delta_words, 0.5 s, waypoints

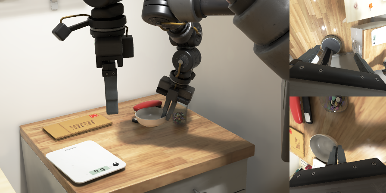R 55 618 1458, -31 95 10, 90 33 -29, 5. L -72 321 860, 0 100 0, -9 0 100, 110. Camera 1573, -1 35 94, 100 3 0

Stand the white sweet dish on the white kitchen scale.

R left 130 up 17 near 73 ccw 34 close 5 L right 0
